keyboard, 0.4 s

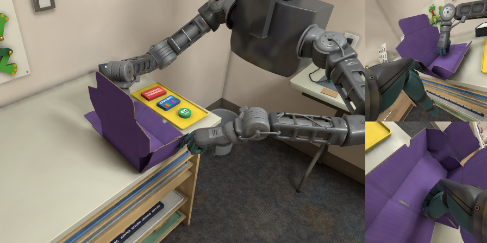R -174 742 878, -35 93 10, 53 29 -79, 0, tips 17 39 122, 20 51 121, 4 51 121, -13 56 122. L 94 679 724, -27 94 20, 96 25 11, 72, tips 15 13 123, 14 -106 123, 6 -43 74, -10 -40 66. Base. Camera 1577, 5 61 79, 100 -8 0

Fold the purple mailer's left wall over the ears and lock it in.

L> a9 r6 w21 i4 q15 l1
